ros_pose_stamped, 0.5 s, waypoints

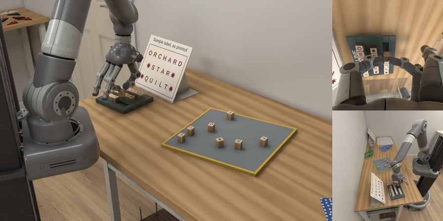R 320 372 78, -14 -7 -99, -89 -42 16, 12, tips 0 -20 158, 30 96 176, 0 15 160, -30 94 176. Base. Camera 45 -1201 748, 24 87 -44, 95 -30 -5
pose: {position: {x: 0.3202, y: 0.3721, z: 0.0777}, orientation: {x: 0.843, y: -0.532, z: -0.043, w: 0.068}}
gripper: {position: 0.0117}
thumb: {thumb_x: 0.0000, thumb_y: -0.0199, thumb_z: 0.1581}
index: {index_x: 0.0303, index_y: 0.0955, index_z: 0.1762}
middle: {middle_x: 0.0000, middle_y: 0.0151, middle_z: 0.1604}
ring: {ring_x: -0.0303, ring_y: 0.0940, ring_z: 0.1762}
base: {forward: 0.0000, left: 0.0000, turn_left: 0.000}

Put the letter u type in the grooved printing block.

pose: {position: {x: 0.3161, y: 0.3754, z: 0.0718}, orientation: {x: 0.852, y: -0.517, z: -0.042, w: 0.069}}
gripper: {position: 0.0000}
thumb: {thumb_x: 0.0000, thumb_y: -0.0149, thumb_z: 0.1558}
index: {index_x: 0.0303, index_y: 0.0951, index_z: 0.1764}
middle: {middle_x: 0.0000, middle_y: 0.0074, middle_z: 0.1568}
base: {forward: 0.0001, left: 0.0001, turn_left: 0.000}
